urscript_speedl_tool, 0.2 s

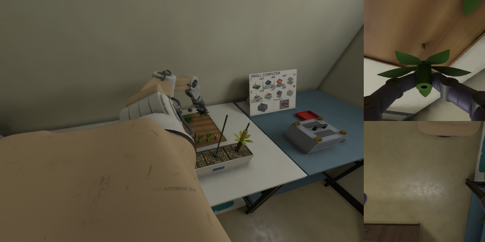R 380 308 -186, 0 100 0, -23 0 97, 126, tips 0 -74 146, 0 74 147. L 141 545 744, 35 87 35, -70 0 71, 11, tips 0 14 145, 0 -14 146. Base. Head 77 40. Camera 615, 0 65 76, 100 0 0

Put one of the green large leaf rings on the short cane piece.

speedl(in_tool([0.000, 0.000, 0.000, 0.00, 0.00, 0.00]), a=5) # right
rq_move(0) # right
set_thumb([0.000, 0.000, 0.000]) # right
set_index([0.000, 0.000, 0.000]) # right
speedl(in_tool([-0.012, 0.001, -0.022, 0.00, 0.00, 0.00]), a=5) # left
rq_move(255) # left
set_thumb([0.000, 0.000, 0.000]) # left
set_index([0.000, 0.000, 0.000]) # left
set_base([0.000, 0.000, 0.00])
set_head([0.00, 0.00])
